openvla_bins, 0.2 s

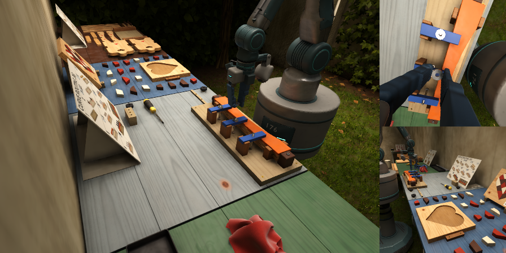R 195 -92 928, -1 81 59, 90 -24 35, 23. Base. Camera 597, 3 -82 -58

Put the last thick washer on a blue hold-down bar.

139 146 100 128 128 128 51 128 128 128
